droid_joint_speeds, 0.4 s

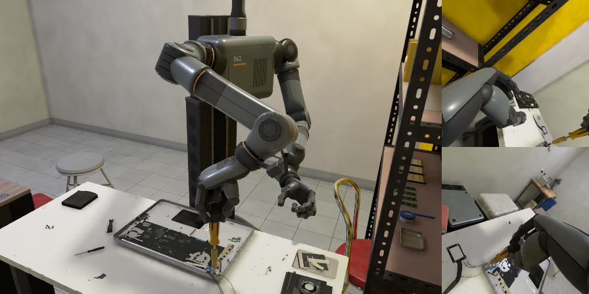R joints 82 66 -97 70 84 -105 147, 582 -504 176, -4 -5 -100, -64 -77 7, 7, tips 17 30 123, 25 62 124, 6 45 63, -14 43 56. L joints 23 4 -48 82 132 21 -20, 561 -226 81, 32 -95 -4, -94 -32 9, 40, tips 16 -18 123, 26 -75 124, 6 -75 124, -13 -40 67. Torso joints 606. Camera 1070 -866 582, -73 57 -38, 61 79 1

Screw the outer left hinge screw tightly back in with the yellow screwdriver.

[0.05, 0.69, -0.19, 1.06, -0.82, 0.85, -1.01, 1.00, 0.000, 0.000, 0.000, 0.000, 0.000, 0.000, 0.000, 0.000, 0.000, 0.000, 0.000, 0.000, 0.00, -0.01, 0.01, -0.01, -0.01, -0.01, 0.01, 0.58, 0.000, 0.000, 0.000, 0.000, 0.000, 0.000, 0.000, 0.000, 0.000, 0.000, 0.000, 0.000, 0.002]
